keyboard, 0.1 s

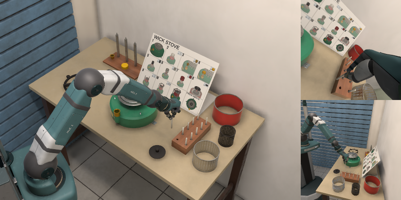R 99 1261 1178, 5 100 4, 79 -6 61, 0, tips 15 37 124, 16 55 126, 6 44 67. Base. Camera 1427, 0 70 71, 100 0 0

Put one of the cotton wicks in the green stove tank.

> a13 r8 w18 q2 middle 0 0 -2
